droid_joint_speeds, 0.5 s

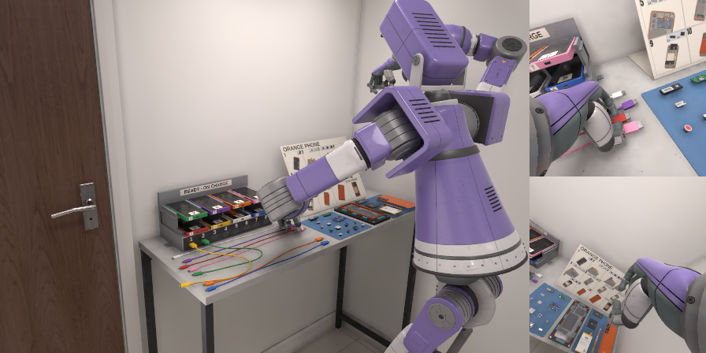R joints 17 126 27 114 112 -67 39, 400 -274 1331, 0 0 -100, 100 0 0, 11, tips 17 28 106, 17 66 108, 6 43 74, -10 40 66. L joints 62 42 -80 100 24 -46 82, 483 73 847, -1 -34 -94, -100 -1 1, 4, tips 18 -32 107, 19 -59 108, 7 -44 68, -10 -40 60. Torso joints 505. Base. Camera -479 1000 1428, 74 -61 -27, -63 -77 1

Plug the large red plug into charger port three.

[0.01, 0.00, 0.00, 0.00, 0.00, 0.00, 0.00, 0.88, 0.000, 0.000, 0.000, 0.000, 0.000, 0.000, 0.000, 0.000, 0.000, 0.000, 0.000, 0.000, 0.05, 0.05, -0.01, 0.12, 0.01, -0.08, 0.07, 1.00, 0.000, 0.000, 0.000, 0.000, 0.000, 0.000, 0.000, 0.000, -0.007, 0.000, -0.002, -0.003, 0.000, 0.000, 0.000, 0.000]
